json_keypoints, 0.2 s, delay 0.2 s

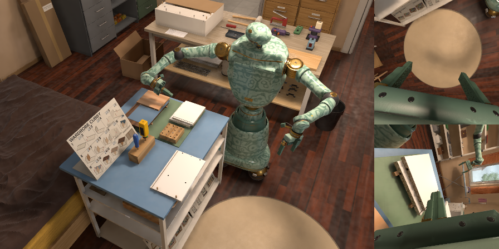R 406 -482 149, 5 93 -36, 3 35 93, 0. L 571 352 137, 22 -14 -97, -79 55 -26, 103. Base. Camera 1967 382 1562, -65 -31 -69, -43 90 0
{"right": {"points": [399.9, -594.4, 191.9, 405.3, -485.9, 139.8, 406.0, -478.8, 158.5]}, "left": {"points": [544.7, 369.3, 253.0, 522.3, 386.3, 121.1, 619.8, 318.3, 153.3]}, "base": [0.0, 0.0, 0.000]}

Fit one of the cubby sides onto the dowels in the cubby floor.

{"right": {"points": [400.6, -593.6, 191.5, 405.8, -485.1, 139.6, 406.5, -478.0, 158.3]}, "left": {"points": [528.8, 258.4, 255.9, 526.2, 264.5, 119.6, 605.0, 178.0, 176.2]}, "base": [-0.1, -0.3, 0.000]}
